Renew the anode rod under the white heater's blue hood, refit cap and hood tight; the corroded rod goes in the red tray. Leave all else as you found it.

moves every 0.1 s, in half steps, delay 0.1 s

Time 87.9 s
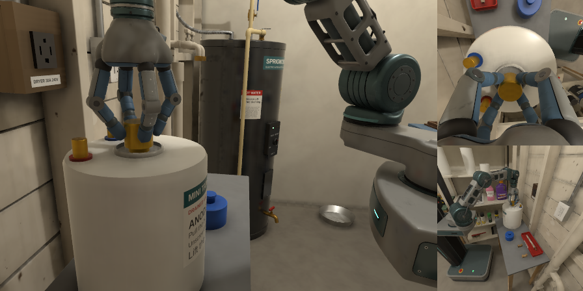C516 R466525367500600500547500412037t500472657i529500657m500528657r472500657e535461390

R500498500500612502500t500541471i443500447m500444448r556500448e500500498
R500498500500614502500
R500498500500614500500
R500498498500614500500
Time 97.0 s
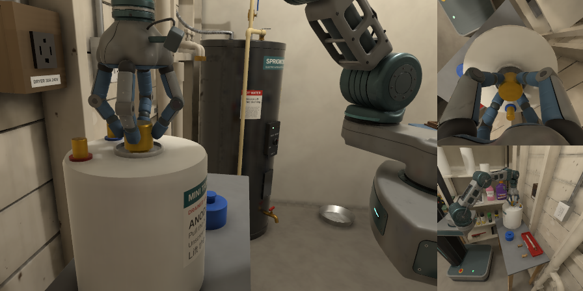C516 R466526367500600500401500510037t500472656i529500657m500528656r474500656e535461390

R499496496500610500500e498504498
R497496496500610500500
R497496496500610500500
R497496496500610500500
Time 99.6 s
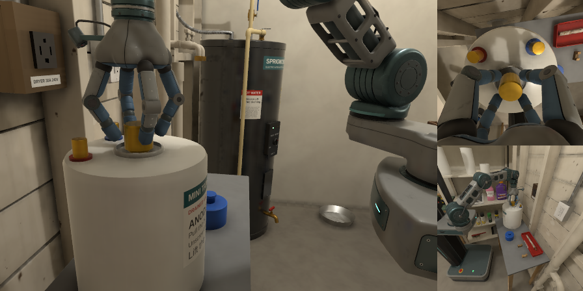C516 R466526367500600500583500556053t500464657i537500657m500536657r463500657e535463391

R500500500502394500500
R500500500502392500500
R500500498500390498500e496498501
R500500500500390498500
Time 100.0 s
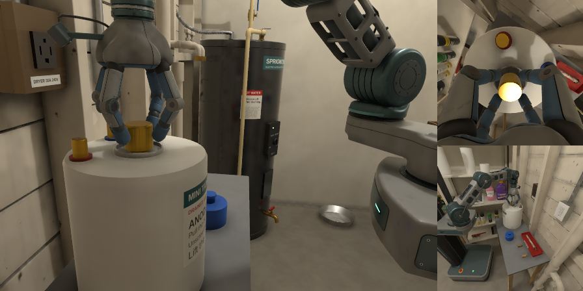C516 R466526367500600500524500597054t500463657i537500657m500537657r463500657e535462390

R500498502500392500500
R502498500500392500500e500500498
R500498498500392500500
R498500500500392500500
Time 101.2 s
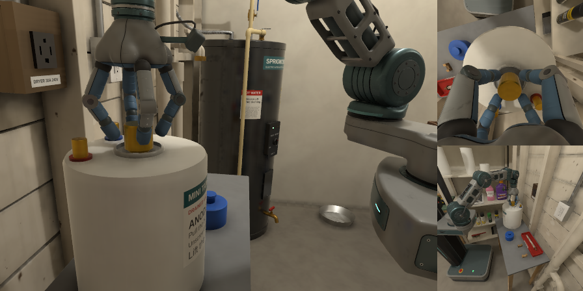C516 R466526367500600500415499447054t500463657i537500657m500537657r463500657e535461390

R500498500502392500500
R500500500500392500500e496502501
R500500500500392500500
R500500502500392500500
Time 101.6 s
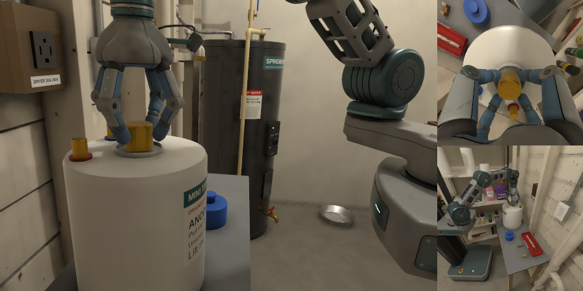C516 R466526367500600500478500402054t500463657i537500657m500537657r463500657e535461390

R500498498500392500500
R500500500500414500500
R500500500500456500500
hold
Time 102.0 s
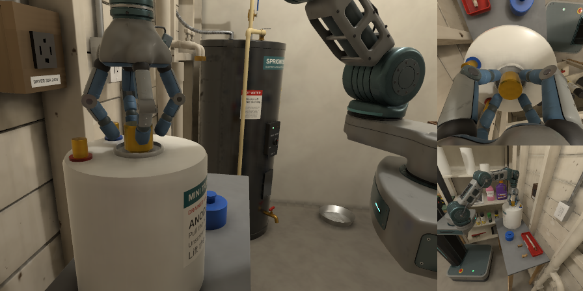C516 R466526367500600500549500413054t500463657i537500657m500537657r463500657e534461390

R500500500
hold
Rt500504500i496500500m500496500r504500500
hold
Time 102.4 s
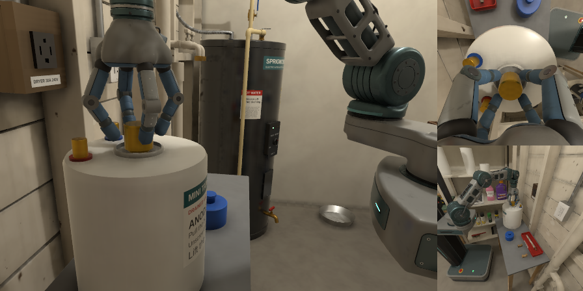C516 R466526367500600500553500415054t500463657i537500657m500537657r463500657e534461390

Rt500504500i496500500m500496500r504500500
Rt500504500i496500500m500496500r504500500
Rt500504500i496500500m500496500r504500500
Rt500504500i496500500m500496500r504500500
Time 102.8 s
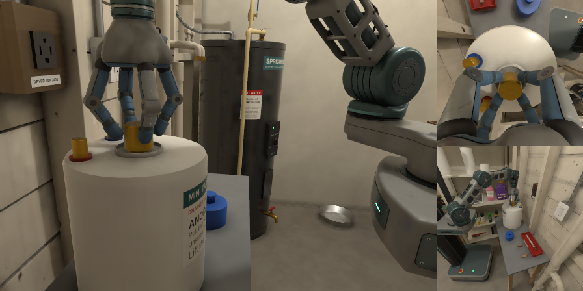C516 R466526367500600500553500415045t500468657i532500657m500532657r468500657e535461390

Rt500499500i501500500m500499500r504500500
Rt500508497i489500496m500489496r510500496
Rt500525487i463500480m500464480r535500480
Rt500538475i447500458m500448459r551500459
R500498500500508500500t500541471i444500450m500444450r555500451
R500498500500544500500t500540472m500445450r554500451e498506500
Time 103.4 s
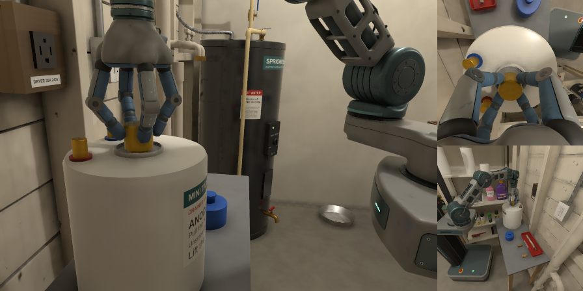C516 R466526367500600500553500415037t500472656i529500657m500528657r473500656e534461390

R500498500500584500500
R500498500502606502500
R500498498502610500500
R502498498500610500500e500504500
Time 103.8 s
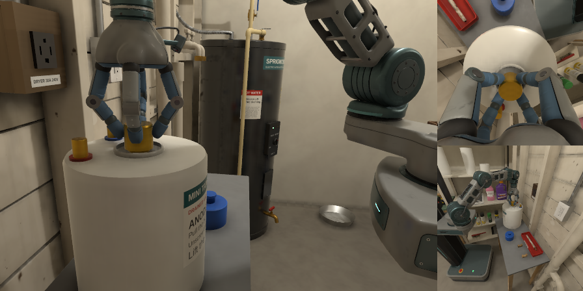C516 R466526367500600500505500400036t500472656i529500657m500528657r473500656e534461390

R502498498500610500500
R500498498500610500500e500504500
R500498498502610500500
R500498498502610500500
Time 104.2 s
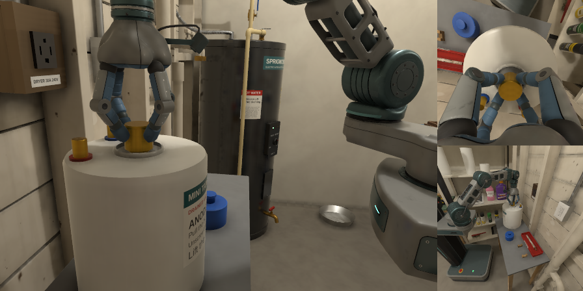C516 R466526367500600500432500427036t500472656i529500657m500528656r473500656e535461391

R500498498500612500500
R500498498500610500500e498506502
R499498496500610500500
R499498496500610500500
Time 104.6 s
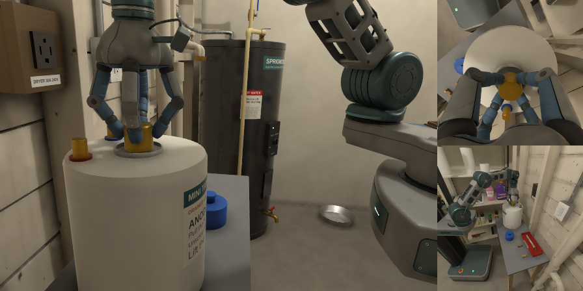C516 R466526367500600500400500498036t500472656i529500657m500528656r473500656e535462390

R499498496500610500500e500502500
R497498496500610500500
R498496498500610500500e496508501
R498498498500610500500
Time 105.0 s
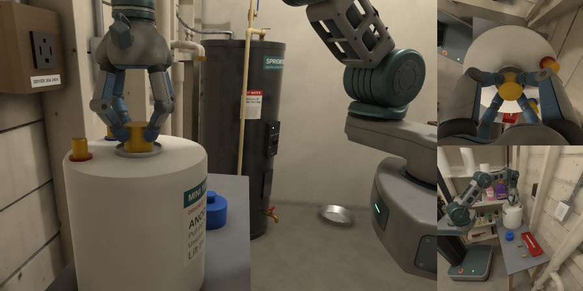C516 R467526367500600500429500571036t500472656i528500656m500528656r473500656e535462390

R498498498500604502500
R498496498500568500500
hold
Rt500536476i445500450m500442448r554500450
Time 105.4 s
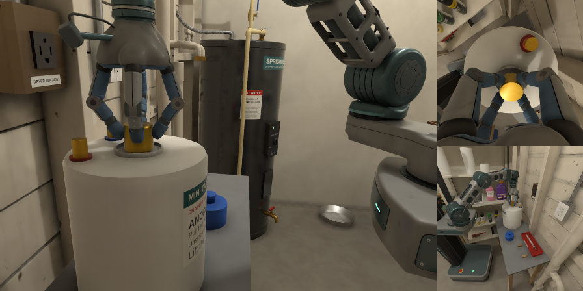C516 R467526366500600501486499599037t500475655i528500656m500531657r473500656e535462390

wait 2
Rt500519490i466500480m500464480r534500480
R499496504t500501500i501500500m500501500r501500500
R498496502t500498500i502500500m500502500r498500500
R499490504t500496500i504500500m500503500r496500500
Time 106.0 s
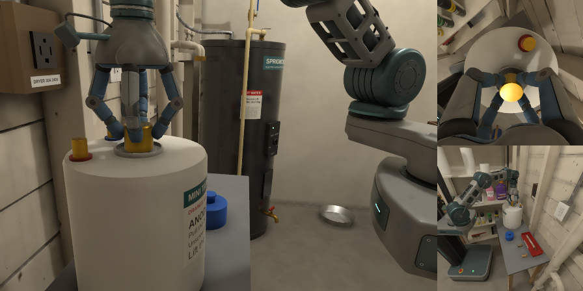C516 R467526366500600501488499599039t500474655i529500657m500532658r472500657e534462390

R500468502t500494501i505500500m500505500r494500500
R505446505t500492501i506500500r493500500
R520446529500506500500t500493502r495500500
R536460557500508500500t500496501
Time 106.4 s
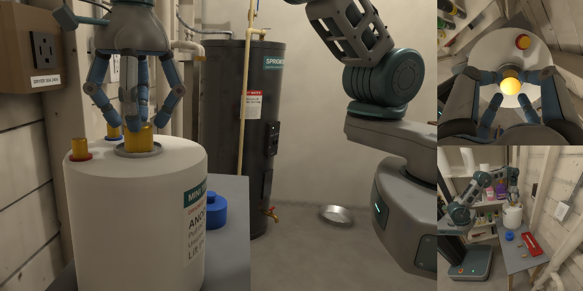C516 R467520367500600500490500600051t500467656i535500657m500537658r465500657e535460390

R548478582500510500500
R551490590500510500500e561456548
R553498591500512500500
R554498593500512500500
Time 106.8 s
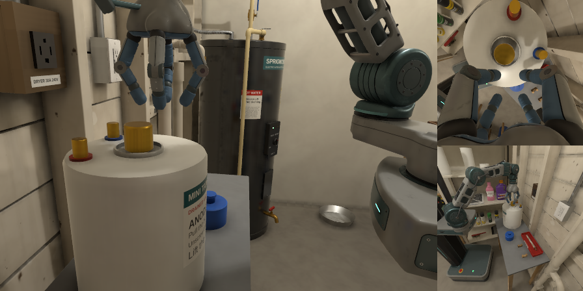C516 R476514382500600500497500600056t500463657i537500657m500538658r463500657e546453399

R554500595500510498500
R551504592500512498500
R549522588500514500500i500500501
R546540580500514500500
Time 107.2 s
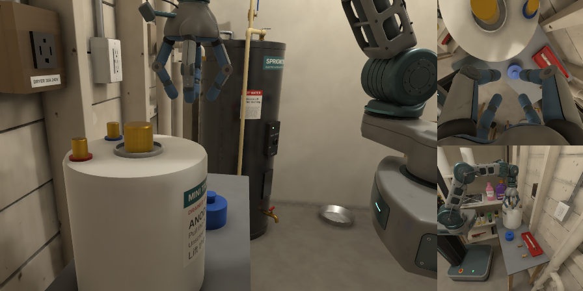C516 R487514402500600500506500600056t500463657i537500657m500538658r463500657e558448408

R537566559500516500500
R522590539502516500500e510516513
R511602521502514500500e493522507
R506604511500514500500e482524505
